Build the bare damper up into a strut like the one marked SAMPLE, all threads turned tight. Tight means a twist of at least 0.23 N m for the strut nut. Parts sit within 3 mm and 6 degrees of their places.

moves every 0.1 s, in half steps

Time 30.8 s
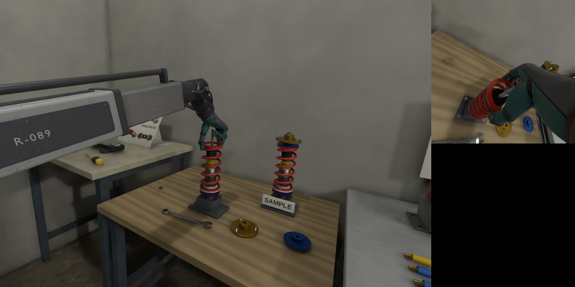C513 R499543446494600503573502568075t516502622i524594622m506590623r492529564l483531556e470498403

R501486502500500500500t499500500i499500500m500501500r500500501l500500501
R500468500i500501500
R502448499500502500500t500497500i500504499m500505500
R502438499t500494500i500506499m500508500r500500504l500500505
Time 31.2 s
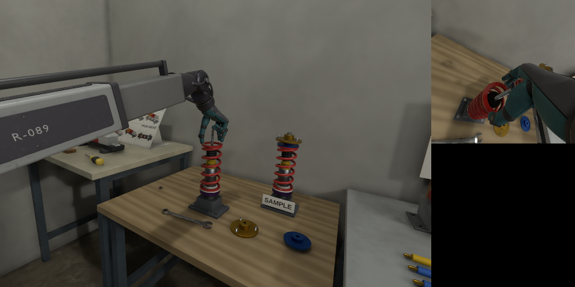C513 R499535446495600503574502567080t515501622i523597621m506594623r492529565l483531557e470493403

R501436502t500491500i500506498m500510500r499502509l500501509
R501440502i500505499m500508500l500500506
R501448502m500503500r499501506l500501508
R500460500i500501500r500501503
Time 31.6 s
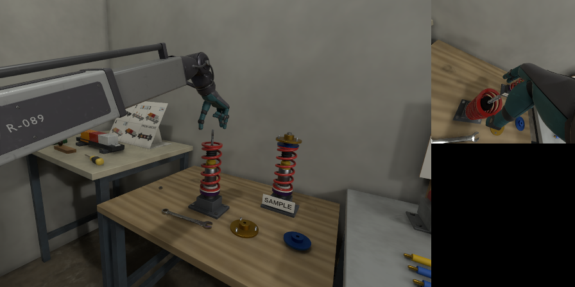C513 R499524446495600503574502567093t515493622i523602620m506603623r491530574l482531564e470481404

R500478500r500501503l500501506
Rr500501503
hold
Rl500501502
hold
Ri500499500
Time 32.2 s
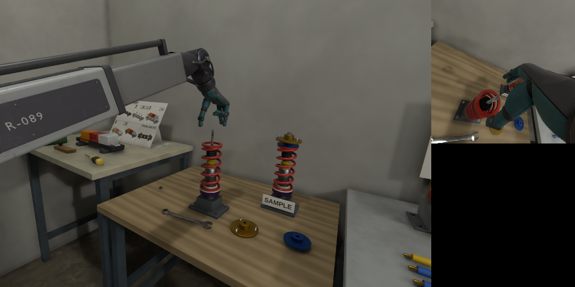C513 R498521446495600503574502567093t515492622i524602620m506602623r491531579l482532570e470479404

R501502502
R504502502
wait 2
R500500500
hold
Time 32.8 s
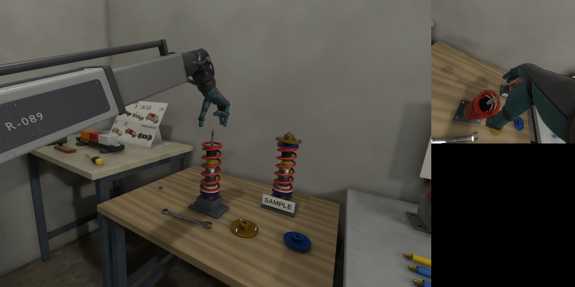C513 R499522446495600503574502567093t515492622i523601620m506602623r491531579l482532570e470479404

R503490498t500503500m500497500
R509472496t500506500i500496502m500494500
R525468483t500509500i500493502m500491500
R548482468t500510500i500492503m500489500
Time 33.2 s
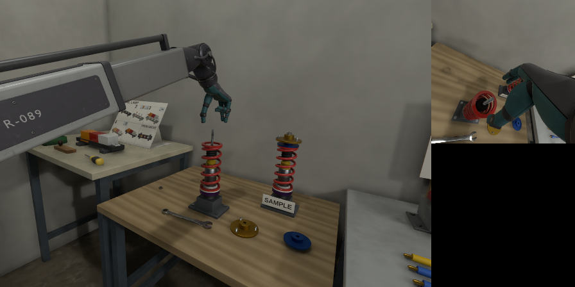C513 R501517444495600503574502567085t515498622i523598621m506597623r491531579l482532570e472475403

R566510454499500498500t500510500i500493502m500491500
R572538450t500503500i500492502m500496500
R574560449499498498500t500502500i500497501m500497500
R575568450t500501500i500497501
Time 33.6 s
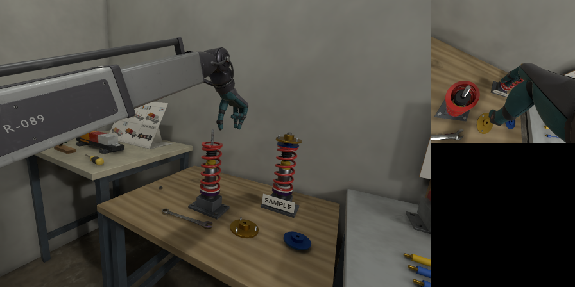C513 R514522435495600502574502567069t515505622i523590623m506589623r491531579l482532570e485481394

R573572452499500498500
R571574451i500499500m500498500r500500499
R569574452499500498500t500511499i500495500m500493499r500499497l501500498
R569574452t500501500i501500500m501500500r500500499l500500501
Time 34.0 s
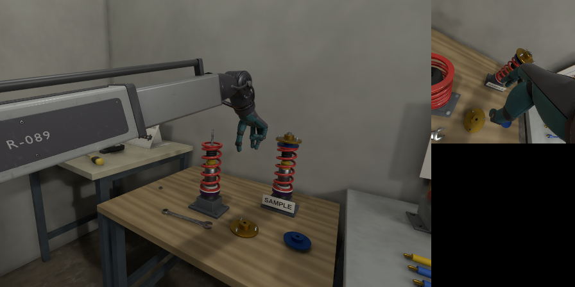C513 R532540424496600501573502568063t515508622i523587623m506586623r491531578l482532570e498495385

R569576452498500497500t500508499i500498500m500497499r500500499l501500500
R569576452t499495500i500502500m500504500l500500502
R567576453
R567576453501500497500t500495500
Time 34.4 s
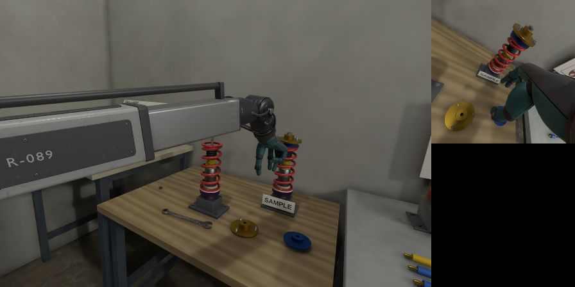C513 R547556413497600501573502568062t515510622i524587623m506586623r491531578l482532570e510509377

R567576453t500498500
R567576453
R564578455498500497500
R562582457
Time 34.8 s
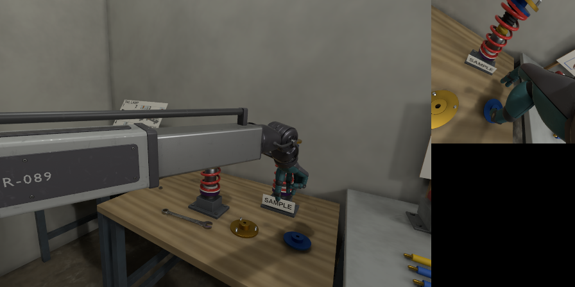C513 R559571404498600501573501568065t515508622i524587623m506587623r491532578l482532570e523523369

R555580464
R543574471
R527564482
R512548492
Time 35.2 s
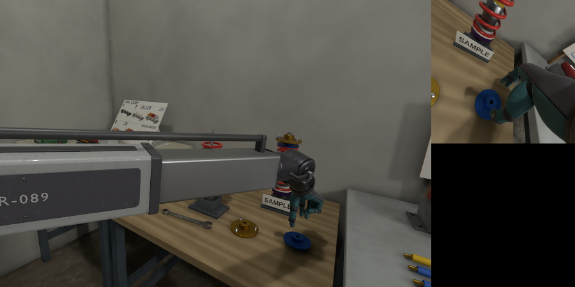C513 R571589397499600500573501568065t515508622i524587623m506587623r491532578l482532570e532537364

R503532498
hold
hold
R498500501
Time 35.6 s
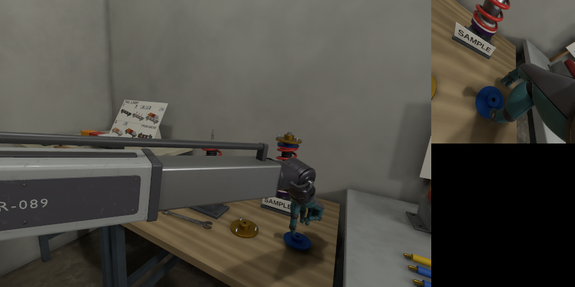C513 R571593396499600500573501568065t515508622i524587623m506587623r491532578l482532570e532540364

hold
hold
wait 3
R497510499t500504500m500496500
R496522498t500507500i500496500m500493500
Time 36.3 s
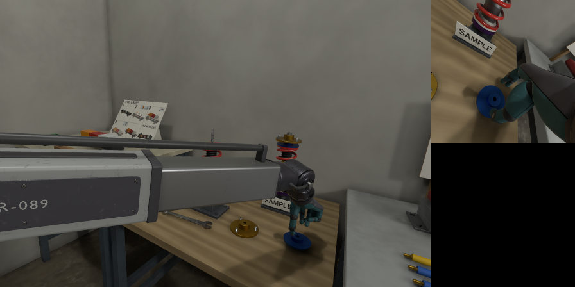C513 R571594396499600500573501568064t515508622i524587623m506587623r491532578l482532570e532541364

R498530497t500510500i500493500m500490500
R499532498501500497500t500509500i500491500m500495500
R500528500i500492500m500495500
R498520501t500497500i500502500m500499500
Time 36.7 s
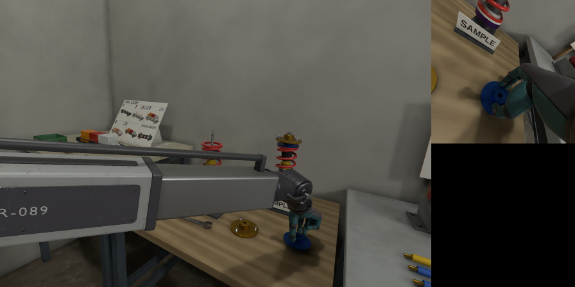C513 R571601396500600500573500568044t515519622i524577623m506578623r491532578l482532570e531547363

R501510502t501506499i500498500m500493499r500499497l501500498
Rt500496500i500498500m500498500r500499500l500501500
Rt500501500i500499500r500499500
Rt499500500i500500499r500500501
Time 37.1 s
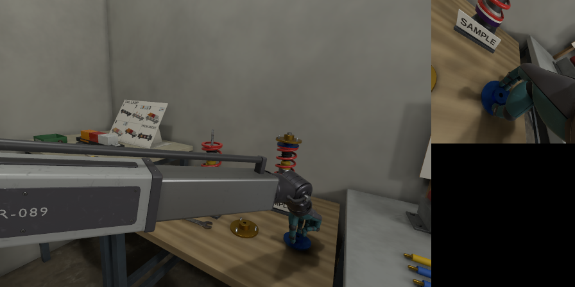C513 R571602396500600500573500568044t515518622i524577623m506575623r491531578l482533570e531548363

Rt500504500i500497500m500499501
Rt500504500i500494500m500496500
Rt500504500i500495500m500495500
Rt500504500i500495500m500494500
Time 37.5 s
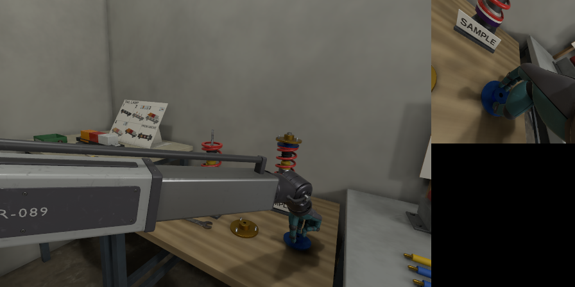C513 R571602396500600500573500568035t515522622i524572623m506571623r491531578l482533570e531548363

Rt500504500i500493500m500495500
Rt500504500i500495500m500495500
R498500501t500499500i500494500m500500499
Rt501507498m500496498r500500499
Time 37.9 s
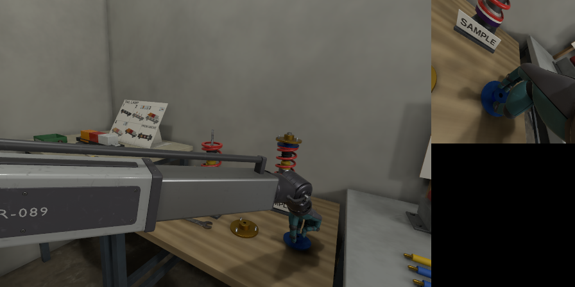C513 R571601396500600500573500568031t515523622i524568623m506569623r491531578l482533570e531548363

Rt501515495i499492498m500492497r500499496l501499497
Rt502520494i499491498m500490497l502499496
R500496500r500499496
R500478500t502520494i499490497r500499496l502500496
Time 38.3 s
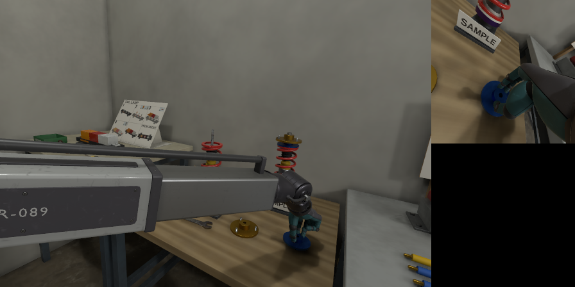C513 R571601396500600500573500568028t515525622i524567623m506567622r492530575l483532566e531548363

R498456504m500491497r500499496l501499496
R483432514t502522493i498488497m500489497r500499496
R466418525r500499496l501499496
R453410534t503522493r500499496l501500496
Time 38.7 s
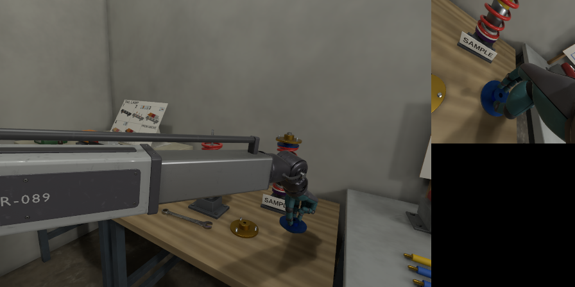C513 R566586399501600500573499568027t515525622i524567623m507567623r492529571l484531561e527537365

R445410541r500499496
R440412544r500499496l500500497
R439414545
R440416544r500500496
